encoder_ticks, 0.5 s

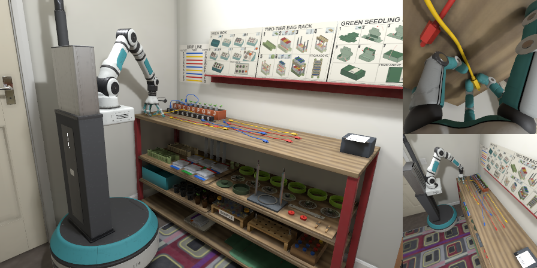R joints -24 33 105 4 46 -148, 525 232 781, -7 1 -100, -98 17 7, 24, tips 0 -19 133, 113 -36 129, 13 17 135, -13 16 134, -113 -37 129. Torso joints 563. Base. Camera -622 -1312 1173, 71 65 -27, 68 -74 2
1770,2419,3240,2088,2566,361,24,0,-19,133,113,-36,129,13,17,135,-13,16,134,-113,-37,129,563,0,0,2048

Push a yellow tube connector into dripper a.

1801,2459,3145,2152,2728,296,9,0,-20,132,113,-37,128,6,15,131,-7,17,132,-113,-37,129,563,0,0,2048
